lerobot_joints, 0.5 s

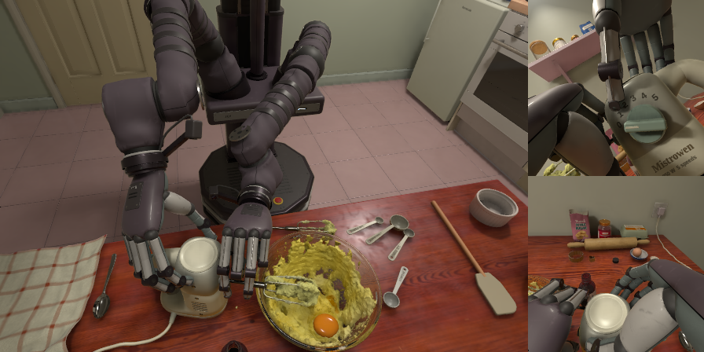R joints 0 45 -4 59 -13 30 36, 844 -288 156, 24 44 -87, 88 -48 0, 67, tips 25 4 140, 22 84 140, 4 88 140, -15 81 136, -27 84 121. L joints -23 85 27 29 20 -23 -66, 900 -239 117, 77 -27 -58, -53 24 -82, 62, tips 21 43 127, 20 -44 137, 6 -24 86, -12 -47 134, -21 -30 56. Torso joints 376. Camera 1116 -250 586, -69 18 -70, 22 97 3
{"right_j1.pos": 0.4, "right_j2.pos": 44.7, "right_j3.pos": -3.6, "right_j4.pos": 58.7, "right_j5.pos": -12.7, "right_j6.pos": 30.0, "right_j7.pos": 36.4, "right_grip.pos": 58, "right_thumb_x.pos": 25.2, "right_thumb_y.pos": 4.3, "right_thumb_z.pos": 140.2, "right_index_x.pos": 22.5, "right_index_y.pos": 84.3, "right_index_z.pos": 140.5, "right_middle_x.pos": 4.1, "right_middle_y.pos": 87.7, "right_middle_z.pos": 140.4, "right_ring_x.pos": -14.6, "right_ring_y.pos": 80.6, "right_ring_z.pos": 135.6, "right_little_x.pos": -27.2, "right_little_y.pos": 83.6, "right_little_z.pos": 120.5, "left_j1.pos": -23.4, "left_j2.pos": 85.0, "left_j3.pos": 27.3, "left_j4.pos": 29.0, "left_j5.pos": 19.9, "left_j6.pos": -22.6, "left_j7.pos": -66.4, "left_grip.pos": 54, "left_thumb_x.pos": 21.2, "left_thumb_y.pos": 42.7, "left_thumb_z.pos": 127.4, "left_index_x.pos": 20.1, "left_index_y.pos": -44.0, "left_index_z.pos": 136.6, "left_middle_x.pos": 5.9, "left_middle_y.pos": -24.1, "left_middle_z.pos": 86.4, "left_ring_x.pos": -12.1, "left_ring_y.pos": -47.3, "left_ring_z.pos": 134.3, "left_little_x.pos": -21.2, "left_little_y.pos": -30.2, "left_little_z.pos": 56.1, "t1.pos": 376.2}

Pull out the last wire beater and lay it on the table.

{"right_j1.pos": 0.5, "right_j2.pos": 44.9, "right_j3.pos": -3.7, "right_j4.pos": 58.6, "right_j5.pos": -12.7, "right_j6.pos": 29.9, "right_j7.pos": 36.4, "right_grip.pos": 45, "right_thumb_x.pos": 21.5, "right_thumb_y.pos": 60.5, "right_thumb_z.pos": 124.2, "right_index_x.pos": 19.7, "right_index_y.pos": 51.3, "right_index_z.pos": 132.5, "right_middle_x.pos": 4.7, "right_middle_y.pos": 70.6, "right_middle_z.pos": 136.6, "right_ring_x.pos": -12.8, "right_ring_y.pos": 74.6, "right_ring_z.pos": 134.6, "right_little_x.pos": -27.1, "right_little_y.pos": 83.4, "right_little_z.pos": 120.5, "left_j1.pos": -23.4, "left_j2.pos": 85.4, "left_j3.pos": 27.3, "left_j4.pos": 28.9, "left_j5.pos": 19.4, "left_j6.pos": -22.8, "left_j7.pos": -65.9, "left_grip.pos": 48, "left_thumb_x.pos": 21.2, "left_thumb_y.pos": 43.1, "left_thumb_z.pos": 127.2, "left_index_x.pos": 18.6, "left_index_y.pos": -29.5, "left_index_z.pos": 125.6, "left_middle_x.pos": 5.9, "left_middle_y.pos": -24.1, "left_middle_z.pos": 86.2, "left_ring_x.pos": -9.1, "left_ring_y.pos": -28.3, "left_ring_z.pos": 120.8, "left_little_x.pos": -21.2, "left_little_y.pos": -30.2, "left_little_z.pos": 56.0, "t1.pos": 376.1}
